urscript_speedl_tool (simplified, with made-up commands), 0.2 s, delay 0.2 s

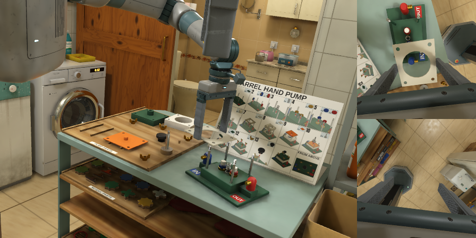R 44 33 396, 0 100 0, -5 0 -100, 128. L 146 376 1011, 0 100 0, -75 0 -67, 109. Camera 530, 4 32 95, 99 -11 0

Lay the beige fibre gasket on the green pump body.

right: speedl(in_tool([0.000, 0.002, 0.000, 0.00, 0.00, 0.00]), a=5)
right: rq_move(0)
left: speedl(in_tool([0.075, -0.022, 0.065, -0.01, 0.01, 0.00]), a=5)
left: rq_move(48)
